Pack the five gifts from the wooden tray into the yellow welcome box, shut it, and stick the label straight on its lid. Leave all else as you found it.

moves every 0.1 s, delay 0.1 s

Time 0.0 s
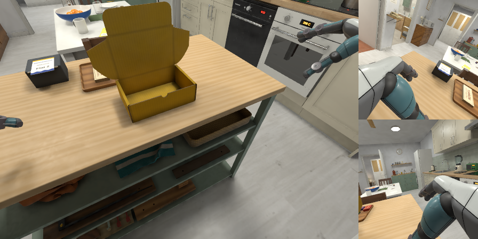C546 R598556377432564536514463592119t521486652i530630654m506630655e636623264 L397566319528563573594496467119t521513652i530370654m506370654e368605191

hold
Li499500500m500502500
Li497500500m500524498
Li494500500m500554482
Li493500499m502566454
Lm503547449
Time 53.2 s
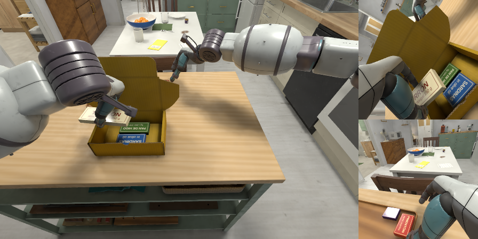C546 R496604429443582499500501600054t521508653i522608654m509555593e624546340 L450590345459591504490500400032t522478653i522406655m509444578e367559262

L530521505499490502500e532513532
L519513503500494501500
L509506501500497500500
hold
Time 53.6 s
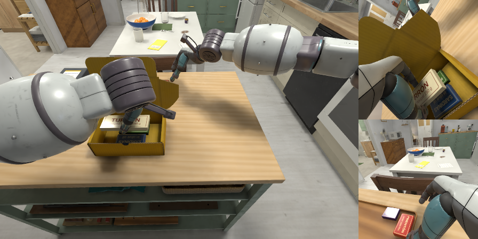C546 R496604429442582499500501600054t521508653i522608654m509555593e623546340 L461598346457590498503499400032t522478653i522406655m509444578e380565276

hold
hold
L498506504500501500500
L496515508
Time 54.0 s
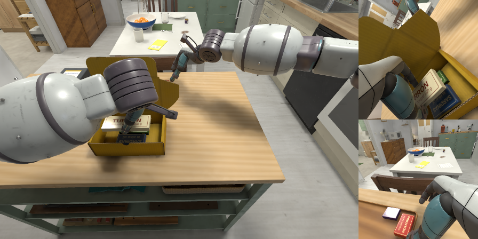C546 R496604429442582499500501600054t521508653i522608654m509555593e624546340 L462598346458591497504499400032t522478653i522406655m509444578e381565277

L496527506500501500500
L498534503e498515492
L499533501e498514493
L500525500e499511495
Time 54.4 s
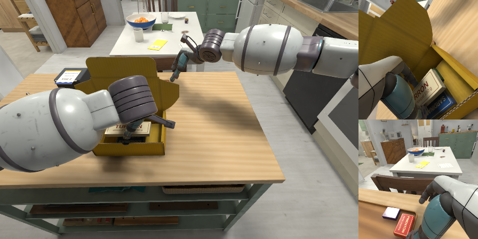C546 R496604429442582499500501600054t521508653i522608654m509555593e624546340 L460610349457590498502499400032t522478653i522406655m509444578e381570274

L500517499e500508496
L500510500
L500505500
hold
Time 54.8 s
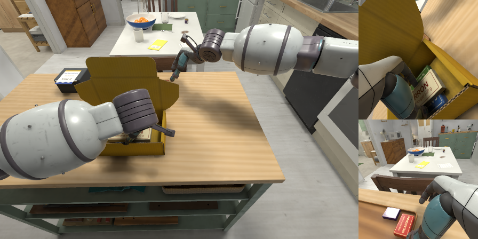C546 R496604429442582499500501600054t521508653i522608654m509555593e624546340 L460616349457590498502499400032t522478653i522406655m509444578e380573273

hold
L500501500t502492499i501509499
L500499500t500497500i500503500
Lt500501500i500499500
hold
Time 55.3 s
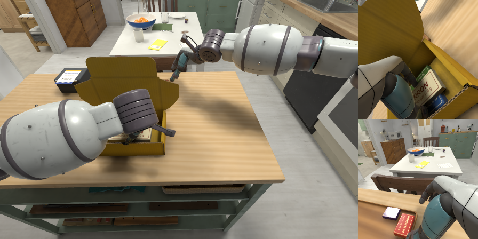C546 R496604429442582499500501600054t521508653i522608654m509555593e624546340 L460616349457590498502499400034t521479653i521405655m509444578e381573273

Li500499500
Lt500501500
Lt500502500i500497500
Lt500505500i500495500m500501504
Lm500500507
Li500498500m500500507
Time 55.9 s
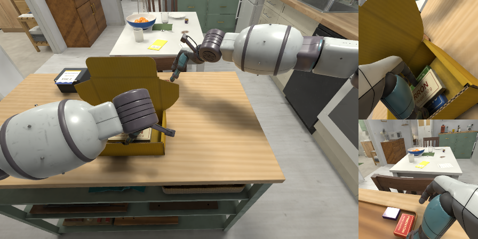C546 R496604429442582499500501600054t521508653i522608654m509555593e624546340 L460616349458591498502499400039t521482653i521401655m509445579e380573273

L500499500m500500508
R499501499 L500494500m500500507
R497502498 L499488500m500501506
R495503497 L497477500
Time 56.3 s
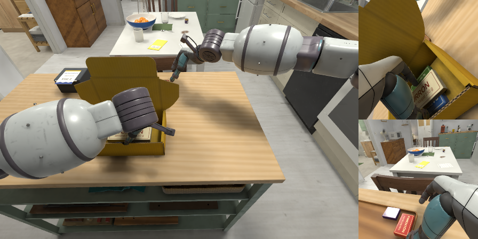C546 R495604429442582499500501600054t521508653i522608654m509555593e624546340 L460614349458591498502499400043t521485653i521399655m508445591e380573273

R492505495 L493468498502501498500e490483497
R489507493 L480464496505504495500
R486508492500499500500 L464466494508506493500
R484508491 L452473491510507490500
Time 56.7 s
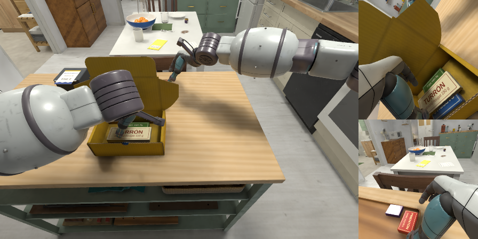C546 R492607427442582499500501600054t521508653i522608654m509555593e622547341 L455601348461592504499504400042t521485653i521399655m508446593e375567269

R483509490 L447478490512508489500e450494422
R485512490 L445480490513508489500e454492414
R489513493 L445479490513508488500e461490410
R493512496 L446481490512508488500e468489409
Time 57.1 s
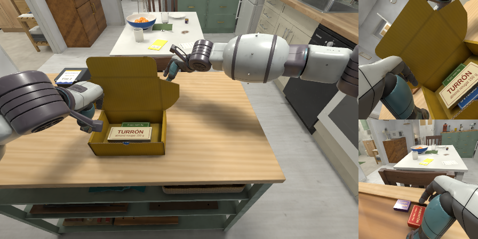C546 R486611423443582498499501600054t521508653i522608654m509555593e619550343 L434591345477594524489522403042t521485653i521399655m508446593e356564240

R496512497 L445481491513509488500e477487411
R498510499 L445481491513509488500e484483416
R499508499 L445482491513508488500e490478424
R499505500 L447482492513508489500e495478434
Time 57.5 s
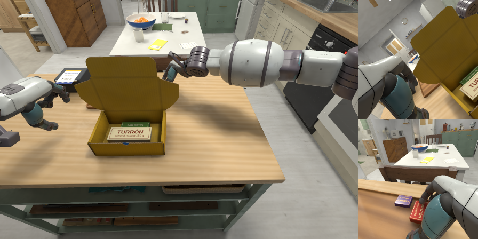C546 R484616422442582499499501600054t521508653i522608654m509555593e617552343 L413583342496591542483541410042t521485653i521399655m508446593e346558204

R500506500 L450484493512508489500
R500507500 L462489495509506491500
Ri499500501 L474493498506503494500
L488497501
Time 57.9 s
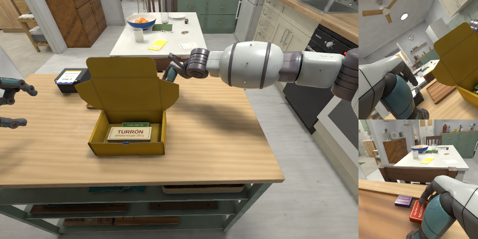C546 R484616422442582500499500600054t521508653i522608654m509555593e617553344 L396576339512583555481556419042t521485653i521399655m508446593e345550182

R499506501
Ri498500500 L499501501
L499502501
R499507500i498501499
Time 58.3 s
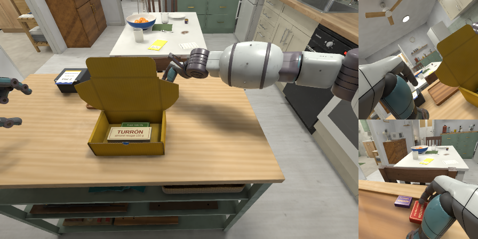C546 R484616422442582500499499600053t521508653i522607655m509555593e617553343 L393576339513582556481557420042t521485653i521399655m508446593e345549180

Ri498502499
L499501502
L499502503
hold
hold
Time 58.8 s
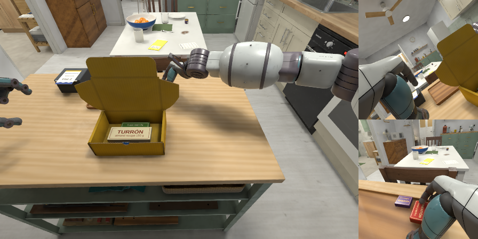C546 R484616422442582500499499600054t521508653i521608654m509555593e617553343 L393576339513582556481557420042t521485653i521399655m508446593e345549180

L500500501
hold
R500503500
R500497500
R500494504
R500494510
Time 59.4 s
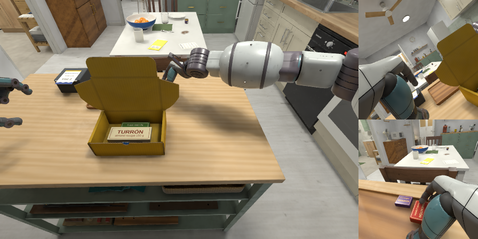C546 R484616422442582500499500600054t521508653i521608654m509555593e617553343 L393576339513582556481557420042t521485653i521399655m508446593e345549180

R500498514i501500501e493494505
R500501516
R500504513i501499500
R500508507
